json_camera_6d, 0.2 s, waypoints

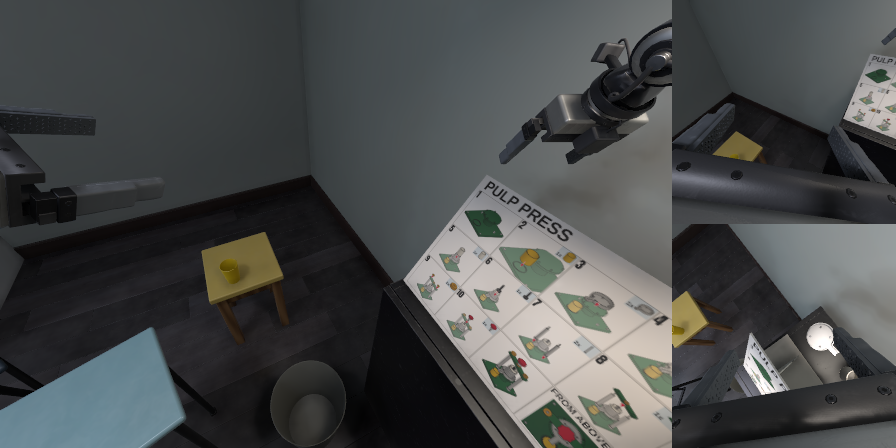R 357 -119 486, -1 31 95, 100 0 1, 110. L -228 -70 285, 44 -25 86, 77 60 -22, 110. Base. Head -12 42. Camera 561, 0 -75 -66
{"right": {"position": [0.357, -0.119, 0.486], "rotation": [-0.008, -0.951, 0.310, 1.000, -0.004, 0.011], "gripper": 0.110}, "left": {"position": [-0.228, -0.070, 0.285], "rotation": [0.460, -0.763, -0.454, 0.769, 0.598, -0.225], "gripper": 0.110}, "base": [0.000, 0.000, 0.000], "head": [-0.216, 0.727]}

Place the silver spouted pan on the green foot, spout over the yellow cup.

{"right": {"position": [0.400, -0.104, 0.505], "rotation": [-0.015, -0.945, 0.327, 1.000, -0.010, 0.018], "gripper": 0.110}, "left": {"position": [-0.228, -0.070, 0.285], "rotation": [0.461, -0.763, -0.453, 0.769, 0.598, -0.225], "gripper": 0.110}, "base": [0.000, 0.000, 0.000], "head": [-0.216, 0.727]}
